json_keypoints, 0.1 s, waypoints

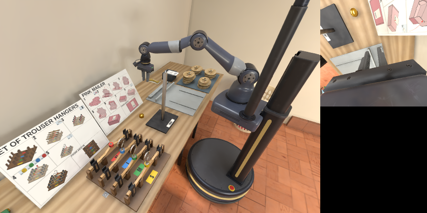R 618 340 224, 0 1 -100, 97 24 0, 24. Base. Camera -177 1029 776, 54 -58 -60, -71 -70 4
{"arm": {"points": [618.1, 339.0, 344.3, 596.4, 334.9, 224.4, 638.8, 345.6, 224.3]}, "base": [0.0, 0.0, 0.000]}

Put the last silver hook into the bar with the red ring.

{"arm": {"points": [638.1, 308.1, 338.8, 616.4, 304.2, 218.8, 659.1, 313.8, 218.8]}, "base": [-0.1, -0.3, 0.000]}
